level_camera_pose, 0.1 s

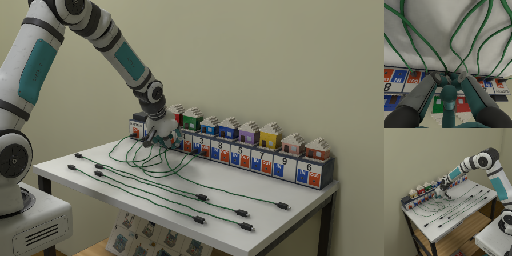R -67 453 1419, 23 84 50, -26 -44 86, 16, tips 0 13 126, -14 9 108, 8 6 142, 15 -19 82, -10 -6 142. Base. Camera 504, 0 27 96, 100 -2 0
R483613605523584550474456586016t500500500i500500500m500500500r500500500l500500500 B500500500

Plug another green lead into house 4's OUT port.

R487615607528583548484455588023t500514475i493498486m485488486r497502511l518510486
